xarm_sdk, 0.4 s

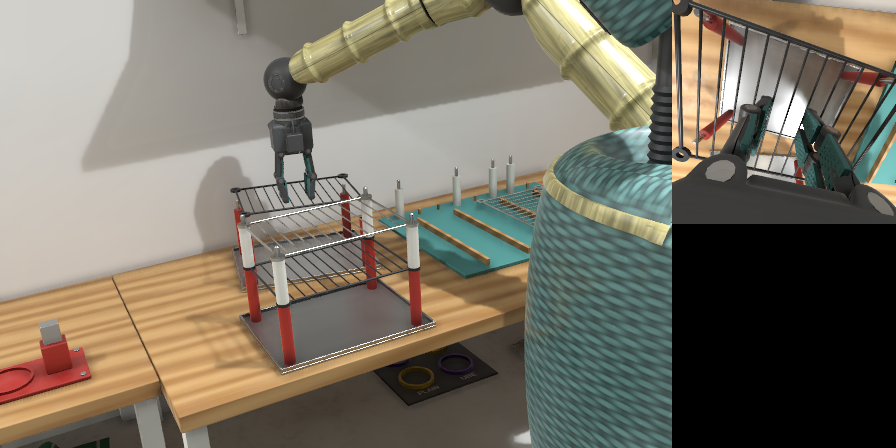R 860 22 163, 0 1 -100, -38 -93 0, 41. Base. Camera -422 780 651, 78 -52 -36, -58 -81 -8
arm.set_servo_cartesian([859.6, 22.2, 163.0, -179.7, 0.1, -22.1])
arm.set_gripper_position(315)
base.move(0.0, 0.0, 0.0)

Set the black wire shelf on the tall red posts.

arm.set_servo_cartesian([859.0, 22.7, 155.1, -180.2, -0.5, -22.0])
arm.set_gripper_position(241)
